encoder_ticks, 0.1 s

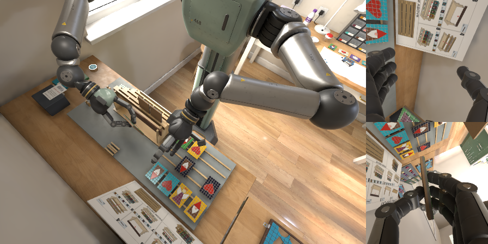R joints 90 35 -100 80 -37 46 -12, 594 -6 1163, -17 83 -53, -93 3 36, 1, tips 0 -11 144, 23 8 146, 0 8 146, -23 8 146. L joints 95 46 -100 123 -64 -44 -19, 608 160 1147, 72 -7 -69, 69 7 72, 95, tips 0 57 145, 23 -55 147, 0 -56 147, -23 -56 146. Torso joints 884. Base. Camera 776 296 1742, -45 -23 -86, -60 79 11
3071,2448,909,2962,1629,2571,1911,1,0,-11,144,23,8,146,0,8,146,-23,8,146,3133,2573,909,3448,1325,1547,1835,95,0,57,145,23,-55,147,0,-56,147,-23,-56,146,884,0,0,2048

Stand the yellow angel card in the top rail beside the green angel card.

3095,2561,893,3092,1631,2500,1828,0,0,14,130,23,-6,140,0,-5,140,-23,-6,140,3110,2565,917,3407,1321,1569,1913,96,0,57,145,23,-56,146,0,-56,147,-23,-57,146,886,0,0,2048
